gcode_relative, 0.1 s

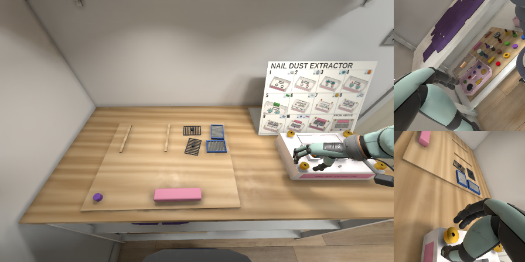R 406 -351 887, 0 0 -100, 57 82 0, 41, tips 12 13 104, 20 66 105, 5 66 105. L 70 331 469, 0 0 -100, -100 0 0, 81, tips 13 10 103, 18 -89 104, 3 -89 105. Base. Head 0 38. Camera 173 -1 1312, 66 0 -75, 0 -100 0

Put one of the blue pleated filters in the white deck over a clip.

T1 G91 G1 X-0.1 Y0.1 Z8.3 A0.0 B0.0 C0.0 S40.4
